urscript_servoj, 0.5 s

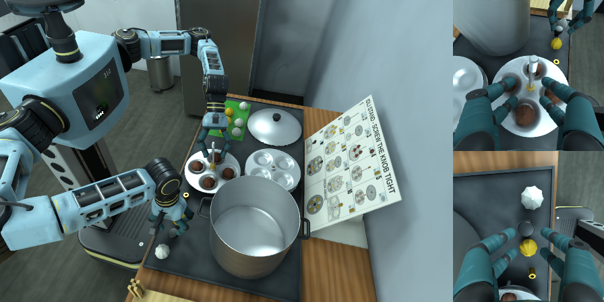R joints 109 60 -116 116 -85 78 54, 426 -238 865, 0 0 -100, -100 0 0, 38, tips 19 -27 131, 19 27 131, -19 27 131, -19 -27 131. L joints 82 47 -86 112 -88 50 -102, 472 11 916, 18 -63 -75, -96 -27 0, 39, tips 19 28 131, 19 -28 131, -19 -26 132, -19 26 132. Torso joints 618. Base. Camera 630 -539 1556, -14 66 -74, 96 27 5
servoj([1.9088, 1.0463, -2.0186, 2.0315, -1.4875, 1.3619, 0.9369]) # right
rq_move(169) # right
set_thumb([0.019, -0.027, 0.131]) # right
set_index([0.019, 0.027, 0.131]) # right
set_middle([-0.019, 0.027, 0.131]) # right
set_ring([-0.019, -0.027, 0.131]) # right
servoj([1.4369, 0.8143, -1.4944, 1.9578, -1.5286, 0.8751, -1.7841]) # left
rq_move(166) # left
set_thumb([0.019, 0.028, 0.131]) # left
set_index([0.019, -0.028, 0.131]) # left
set_middle([-0.019, -0.026, 0.132]) # left
set_ring([-0.019, 0.026, 0.132]) # left
set_torso([0.618])
set_base([0.000, 0.000, 0.0000])

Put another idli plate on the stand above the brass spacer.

servoj([1.9076, 1.0446, -2.0192, 2.0301, -1.4883, 1.3610, 0.9373]) # right
rq_move(168) # right
servoj([1.3369, 0.7818, -1.3942, 1.5852, -1.2972, 0.7257, -2.1267]) # left
rq_move(173) # left
set_thumb([0.019, 0.026, 0.131]) # left
set_index([0.019, -0.026, 0.131]) # left
set_middle([-0.019, -0.027, 0.131]) # left
set_ring([-0.019, 0.026, 0.131]) # left
set_base([0.000, 0.000, -0.0001])
